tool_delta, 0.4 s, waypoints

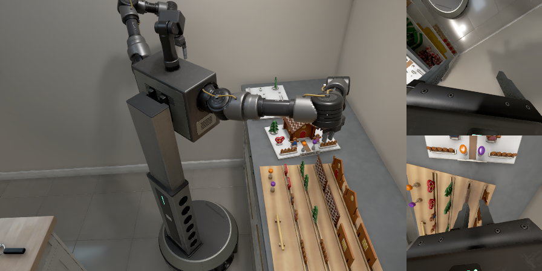R 475 978 991, 0 100 0, 91 0 41, 24. L -238 856 1709, 0 100 0, -71 0 70, 110. Base. Camera 1189, -7 67 74, 100 10 0

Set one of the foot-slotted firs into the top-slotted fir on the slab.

R500500500500500500500 L500500500500500500500 B500500376
